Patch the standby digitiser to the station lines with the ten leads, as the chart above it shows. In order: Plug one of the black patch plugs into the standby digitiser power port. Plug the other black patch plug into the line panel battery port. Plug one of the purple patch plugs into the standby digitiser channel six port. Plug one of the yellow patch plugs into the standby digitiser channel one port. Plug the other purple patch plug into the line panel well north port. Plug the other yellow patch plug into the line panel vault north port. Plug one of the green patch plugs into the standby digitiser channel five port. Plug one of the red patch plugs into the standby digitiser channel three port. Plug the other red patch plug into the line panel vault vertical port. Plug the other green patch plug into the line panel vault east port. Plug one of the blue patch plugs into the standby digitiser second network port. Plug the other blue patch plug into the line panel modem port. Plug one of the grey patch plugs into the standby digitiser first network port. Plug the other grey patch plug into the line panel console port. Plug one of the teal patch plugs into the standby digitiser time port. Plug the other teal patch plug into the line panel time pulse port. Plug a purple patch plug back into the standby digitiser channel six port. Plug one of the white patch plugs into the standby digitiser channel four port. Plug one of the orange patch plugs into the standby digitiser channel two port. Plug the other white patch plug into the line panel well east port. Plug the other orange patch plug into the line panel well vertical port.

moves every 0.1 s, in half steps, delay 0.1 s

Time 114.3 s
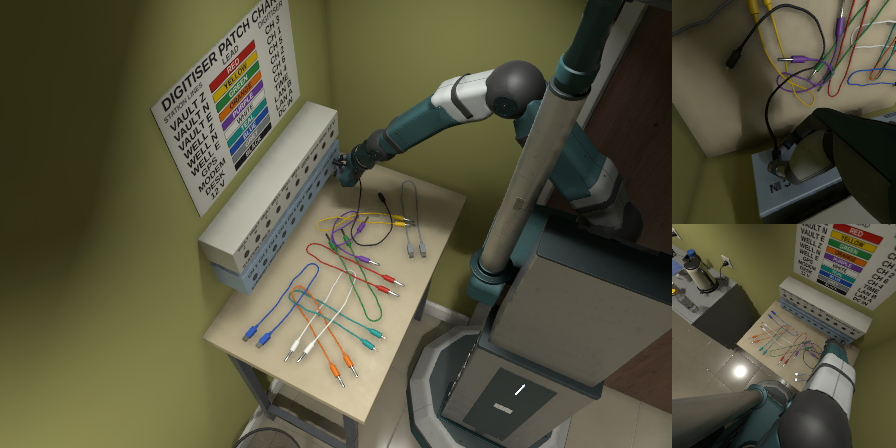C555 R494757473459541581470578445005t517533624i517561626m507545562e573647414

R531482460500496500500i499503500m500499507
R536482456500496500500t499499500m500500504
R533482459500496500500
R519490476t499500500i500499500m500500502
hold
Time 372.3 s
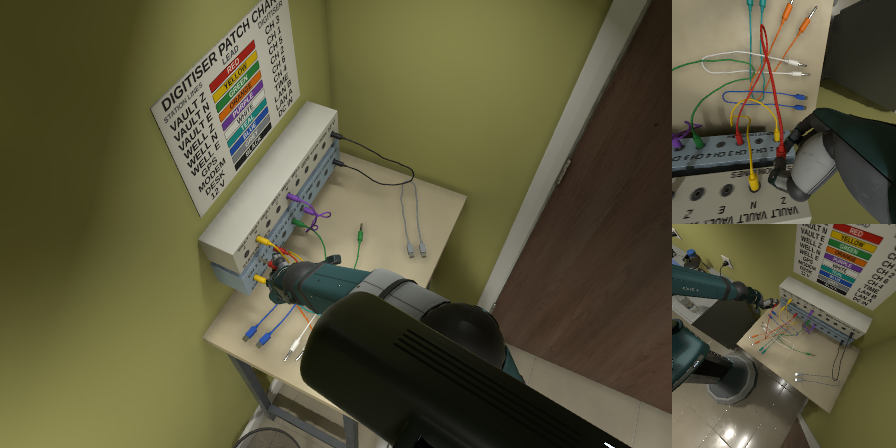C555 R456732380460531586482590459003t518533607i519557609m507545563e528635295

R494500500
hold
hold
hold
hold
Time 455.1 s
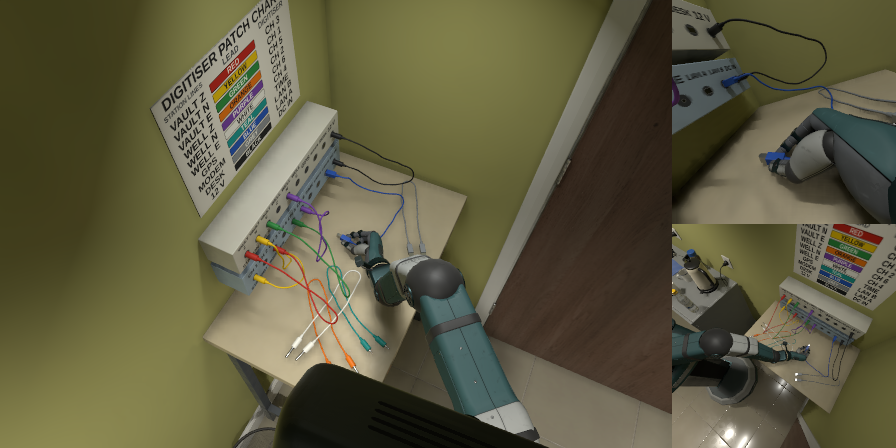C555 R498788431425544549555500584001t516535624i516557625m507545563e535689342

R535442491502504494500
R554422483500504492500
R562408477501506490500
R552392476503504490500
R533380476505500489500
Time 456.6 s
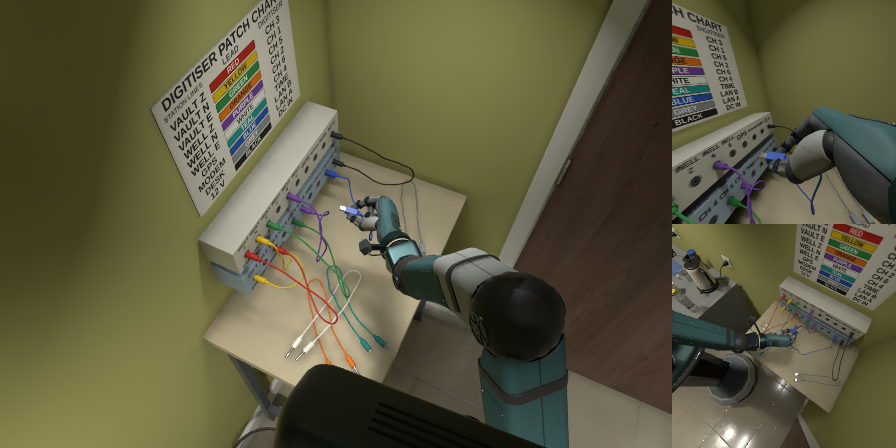C555 R502719404430553549542475587001t515535624i516557625m507545563e546631302

hold
hold
hold
hold
hold
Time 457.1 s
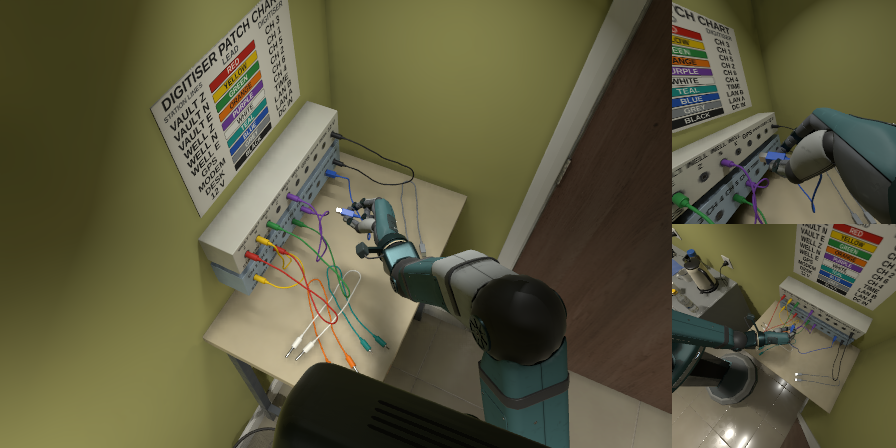C555 R501718403430553548541474588001t515535624i516557625m507545563e545630301

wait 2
B501500499
B510500489
R500500500 B525499472
R504502507 B540498455
R506504510 B549498446
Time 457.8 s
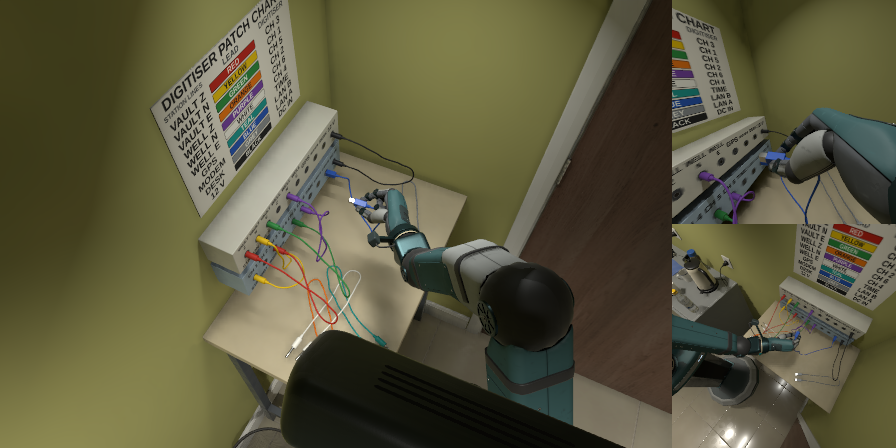C555 R512718412433553552546474585001t515535624i516557625m507545563e549630307

B553497443
B549498445
B540498456
B526499471
B511500489
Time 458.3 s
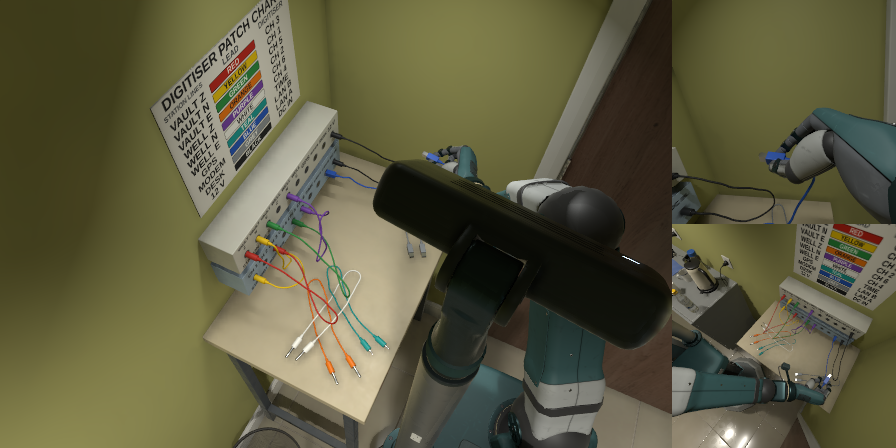C555 R554718442444553564561475575001t515535624i516557625m507545563e570630331

R495496495
hold
hold
hold
hold
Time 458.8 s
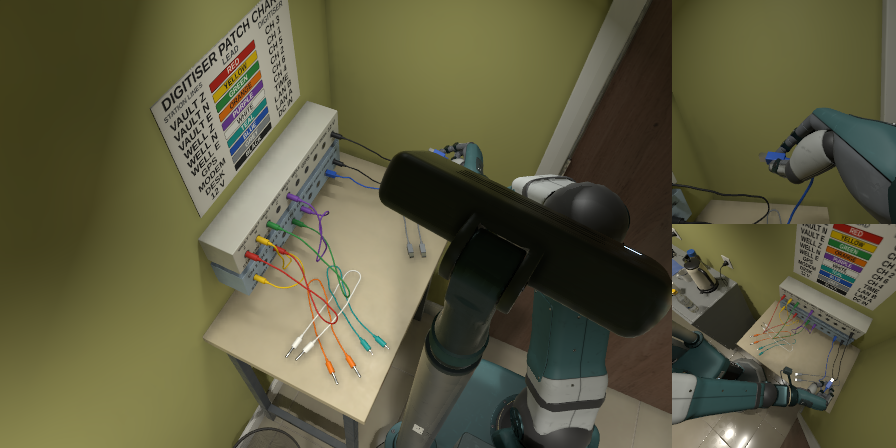C555 R555718443445553564562475574001t515535624i516557625m507545563e572630333

hold
hold
hold
hold
hold
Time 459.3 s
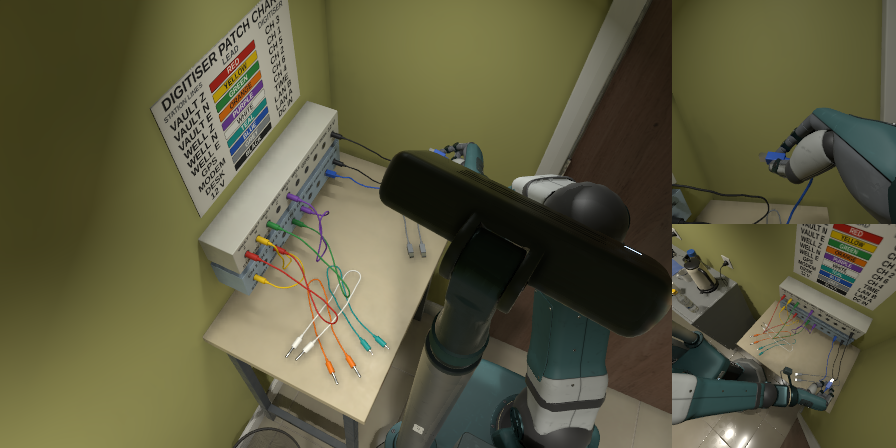C555 R555718443445553564562475574001t515535624i516557625m507545563e572630333

hold
hold
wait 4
R486504496513494489500
R469508492527488474500
R447516490546484458500
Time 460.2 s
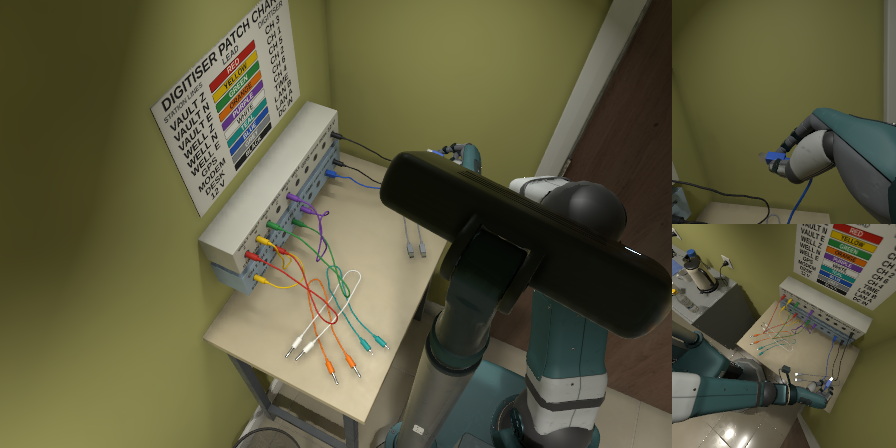C555 R553718442446552566558466574001t515535624i516557625m507545563e572631334

R429522486561482448500
R417528485570486444500
R408530487574492445500
R401532493572496453500
R395532500565500463500
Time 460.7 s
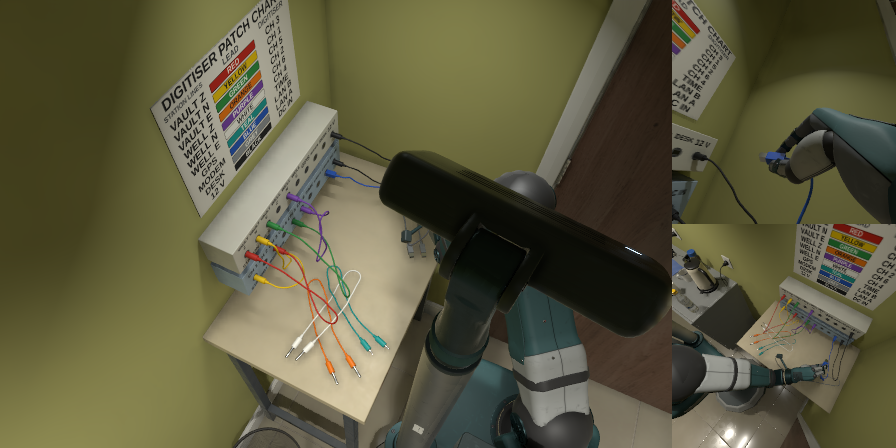C555 R533724440459530586518410540001t515535624i516557625m507545563e562648354

R397530508552500474500
R400526518538498483500
R407522523523496491500
R415516525516494496500
R422510523509494498500
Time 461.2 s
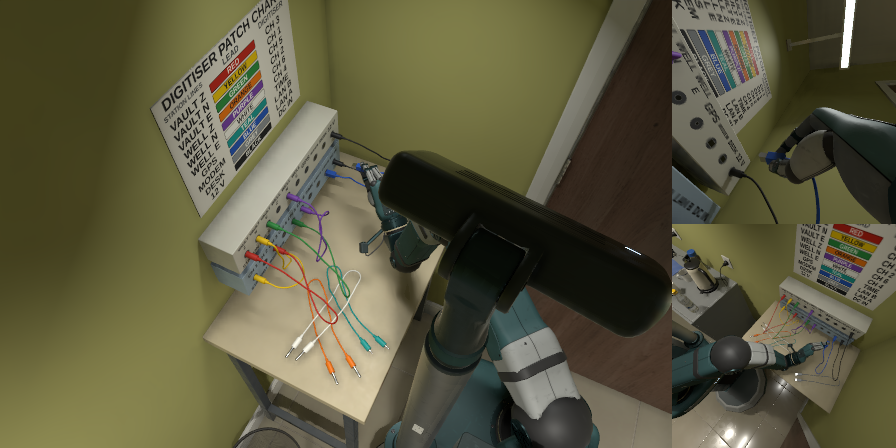C555 R507730445461503592500400503001t515535624i516557625m507545563e546673365

R430508521504492499500
R447504515
R462500511500496500500
R480500505
hold
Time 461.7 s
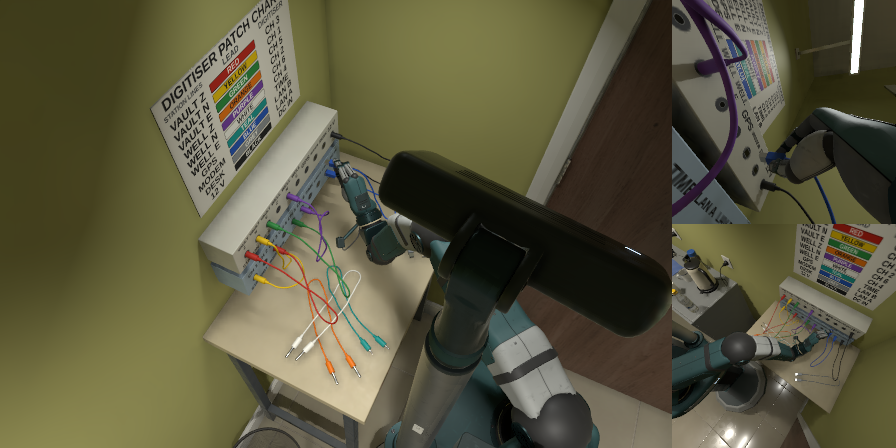C555 R493731449456500590499400499001t515535624i516557625m507545563e539682365

hold
hold
R500498500500500500500
hold
hold
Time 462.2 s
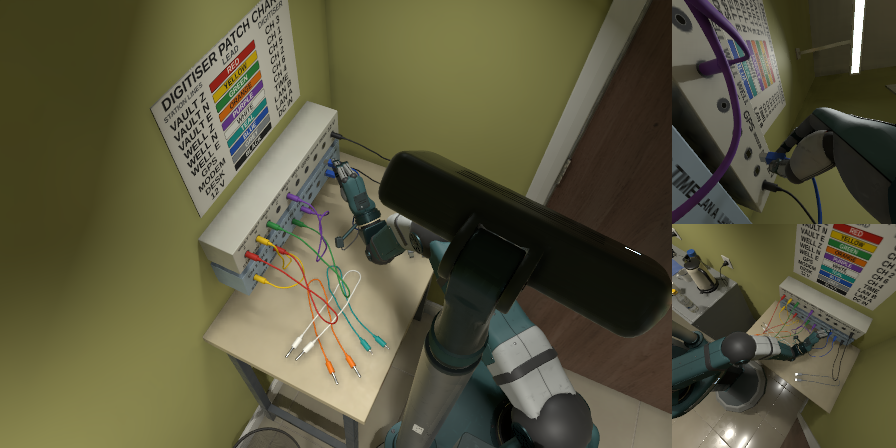C555 R492731449456500590499400499001t515535624i516557625m507545563e539682365

R501500498
hold
hold
hold
hold
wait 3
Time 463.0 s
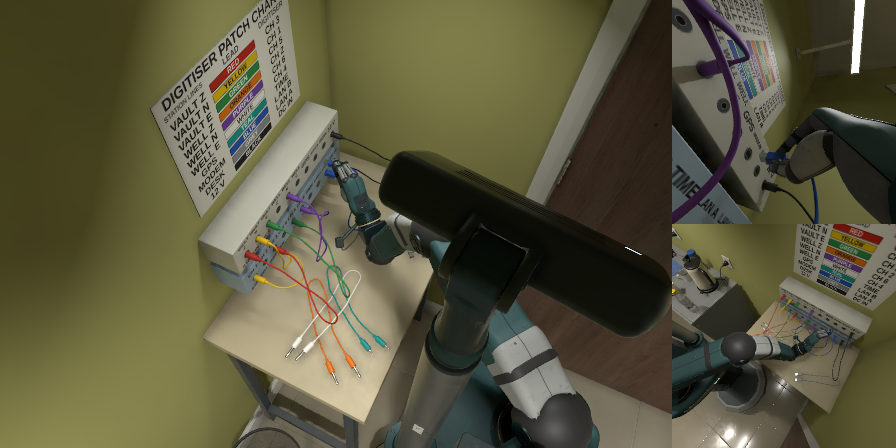C555 R492731449456500590499400499001t515535624i516557625m507545563e539682365

hold
hold
hold
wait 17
Rt503531486
hold
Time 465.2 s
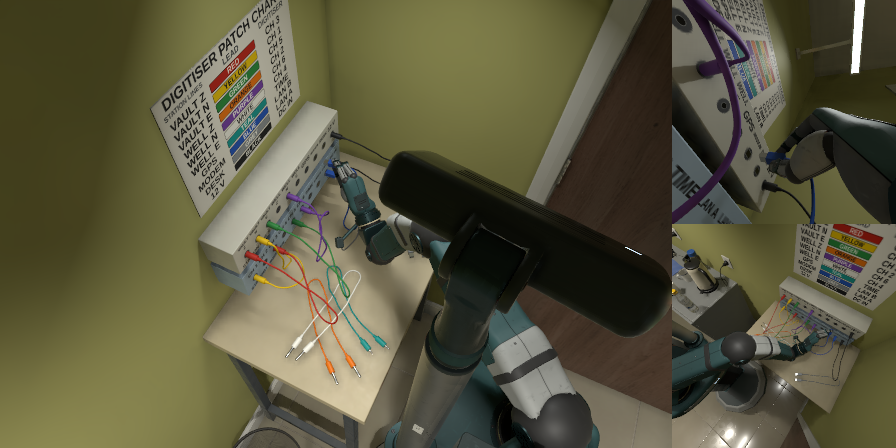C555 R492731449456500590499400499001t515535624i516557625m507545563e539682365

hold
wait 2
R490498506502500499500
R480498511504500499500
R478500513506500500500
R480500511
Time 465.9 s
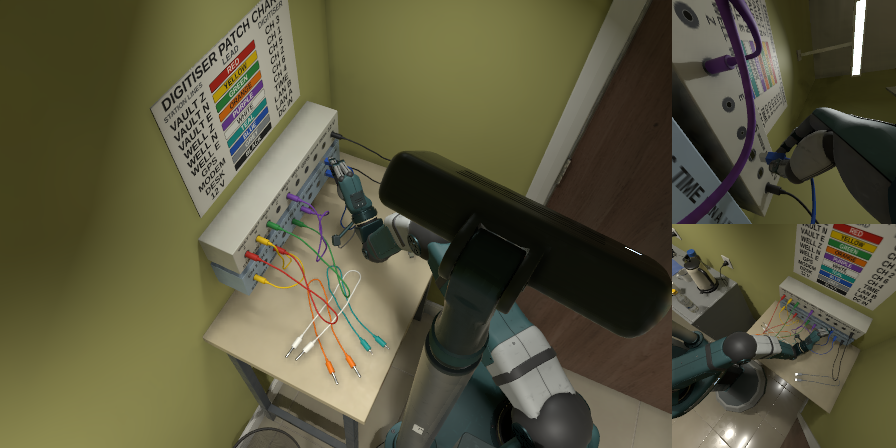C555 R490731451456498590498400497001t515535624i516557625m507545563e538684365

R485498509502500501500
R489498503502500501500
R491500504
R493500504500500500500
R495500503
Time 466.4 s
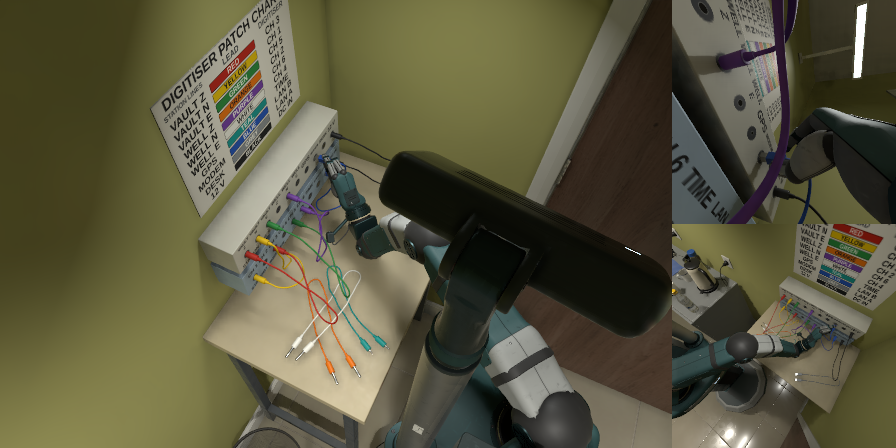C555 R486731453456496590498400495001t515535624i516557625m507545563e536687365

hold
hold
hold
R495502497502502499500
R491504494507502498500
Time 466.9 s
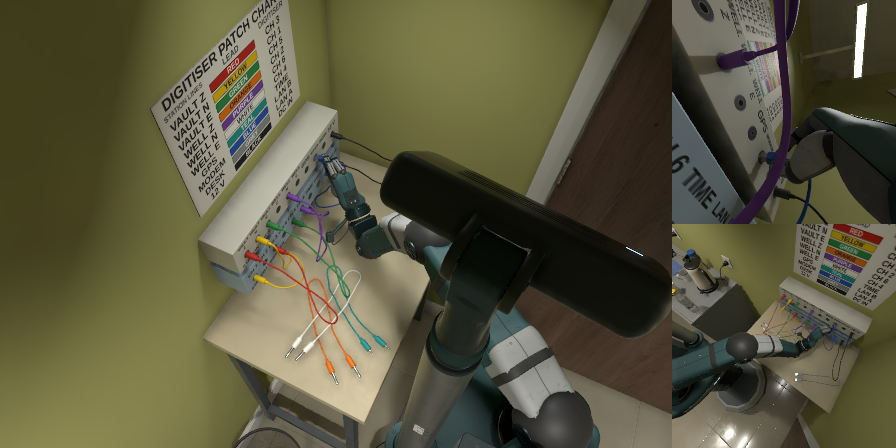C555 R486731453456496590498400494001t515535624i516557625m507545563e536687365

R486504498
R480502505
R475502510501498498500
R470502511
R475500510
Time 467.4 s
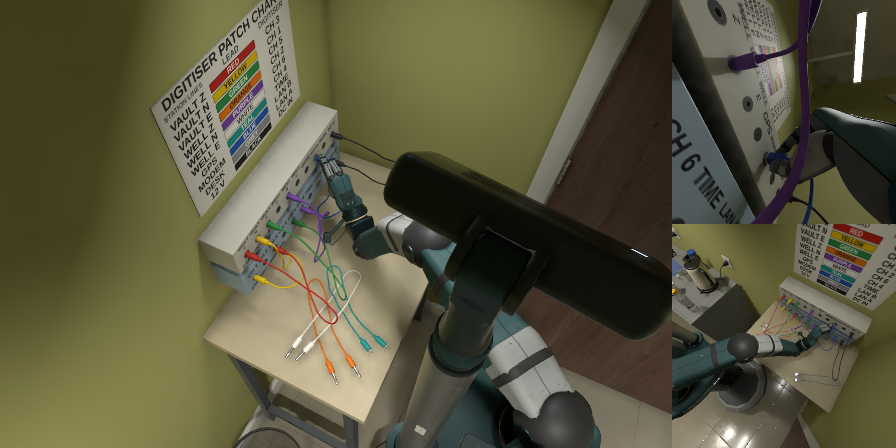C555 R484731453457493590497400491001t514535624i516557625m507545563e535690365

R479500509
R479500509
hold
hold
R491498504t504522491i504476489
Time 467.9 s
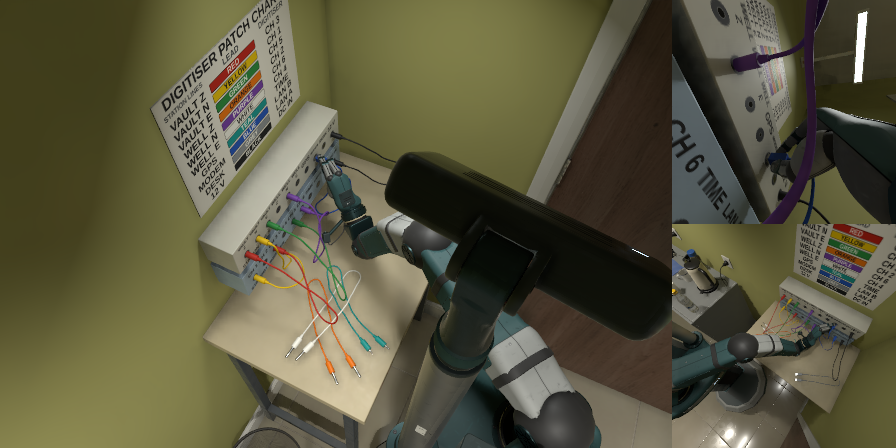C555 R484731453456494590497400491001t513535624i516557625m507545563e535691365

R499498498500500500500t501508498i501492498
R501498496t500499500i500501500
R503498497t499497500i499503500
R510498494501502498500t499496499i499504499
R519500490
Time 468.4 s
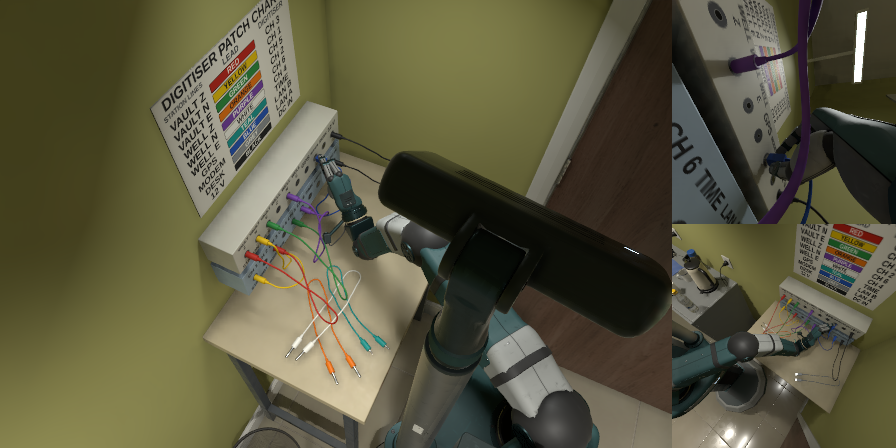C555 R484731452457494590497400492005t513532624i516560626m507545563e535689365

R526500488500502500500
R523500490500502500500t501500500m500500502
R514500495t501500501m500497504
R502500499m500499507
Rt501500501m500500504
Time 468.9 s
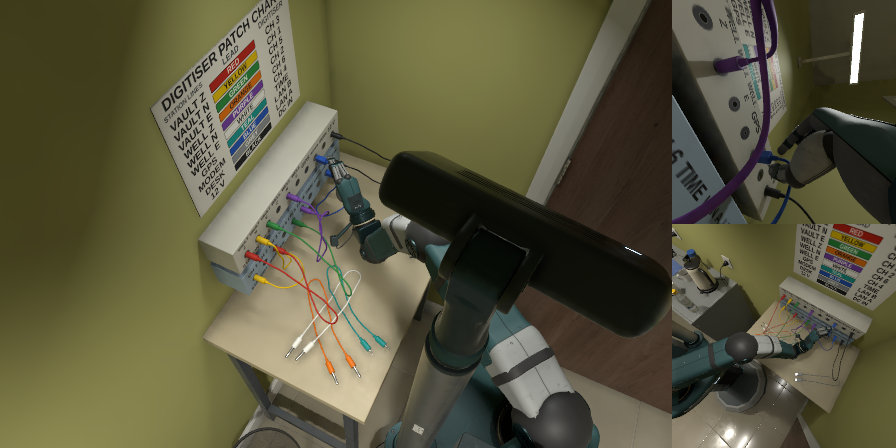C555 R489731450458494591497400492007t514530624i515563625m507543566e537686365

Rm500500503
Rm500500502
hold
Rt501506500i501496500m499501505
hold
Rt501506500i501496500
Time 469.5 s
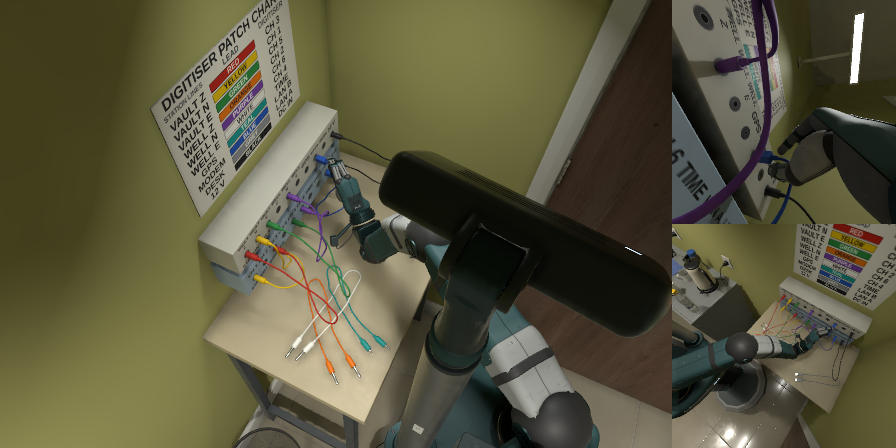C555 R489731450458494591497400492005t515533625i516561625m506543572e537686365

Rt500505500i500496500
Rt500505500i500496500
R493500504t500500499i500496500
R485498509t500499499i500495500
R483498510500498500500t501509498i501493498
